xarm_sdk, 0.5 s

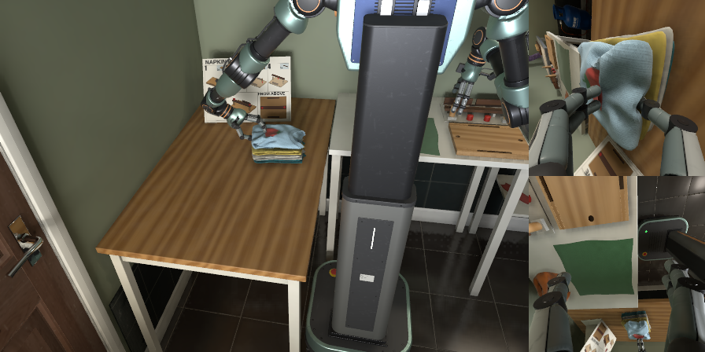R 369 -262 1042, 7 19 -98, -100 6 -6, 126, tips 0 -75 146, 12 74 147, -12 74 146. L 294 476 879, 16 -73 -66, -14 65 -75, 45, tips 0 32 145, 12 -30 147, -12 -31 147. Base. Camera -1096 82 1740, 77 21 -60, 23 -97 -5
right.set_servo_cartesian([369.4, -262.2, 1041.7, -176.6, 11.0, -93.1])
right.set_gripper_position(850)
right.move_thumb(0.0, -75.1, 145.7)
right.move_index(11.5, 74.1, 146.9)
right.move_middle(-11.5, 73.6, 146.5)
left.set_servo_cartesian([294.1, 475.8, 878.9, -131.4, 0.1, -167.7])
left.set_gripper_position(306)
left.move_thumb(0.0, 32.2, 144.6)
left.move_index(11.5, -29.9, 146.6)
left.move_middle(-11.5, -30.6, 146.7)
base.move(0.0, 0.0, 0.0)

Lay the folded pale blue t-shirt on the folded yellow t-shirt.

right.set_servo_cartesian([369.7, -262.1, 1041.6, -176.6, 11.0, -93.1])
right.move_thumb(0.0, -75.2, 145.9)
right.move_index(11.5, 73.9, 147.2)
right.move_middle(-11.5, 73.7, 146.5)
left.set_servo_cartesian([293.0, 480.1, 881.6, -132.3, -0.2, -167.7])
left.set_gripper_position(413)
left.move_thumb(0.0, 42.2, 146.0)
left.move_index(11.5, -36.8, 146.1)
left.move_middle(-11.5, -35.7, 146.0)
